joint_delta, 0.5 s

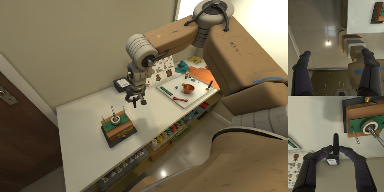R joints 120 29 -116 116 -71 -4 96, 444 -241 205, 38 -8 -92, 20 98 0, 11, tips 0 -14 146, 0 13 146. L joints 170 22 -143 100 -77 65 -130, 317 299 437, 0 0 -100, 0 -100 0, 126, tips 0 75 146, 0 -74 147. Torso joints 516. Base. Head -36 42. Camera 88 -48 593, 60 -44 -67, -58 -81 0

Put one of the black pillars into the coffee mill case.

R552399524522512557585489t500507497i500490496 L500501501501500499501500 B500500500
